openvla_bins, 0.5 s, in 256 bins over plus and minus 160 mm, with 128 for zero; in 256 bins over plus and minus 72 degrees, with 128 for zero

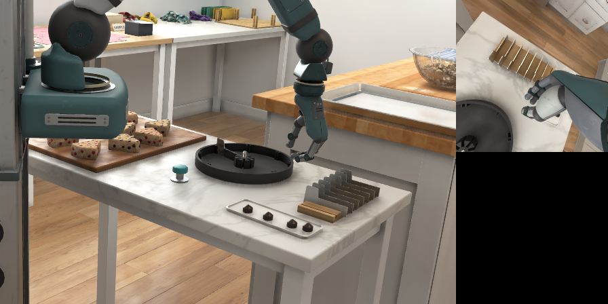R 148 -7 1488, -45 59 67, 46 80 -40, 15, tips 15 32 124, 24 62 125, 6 62 125. Base. Camera 534, 8 -95 -30

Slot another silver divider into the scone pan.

144 139 91 121 208 153 39 128 128 128 128 128 128 128 128 128 128 128 128
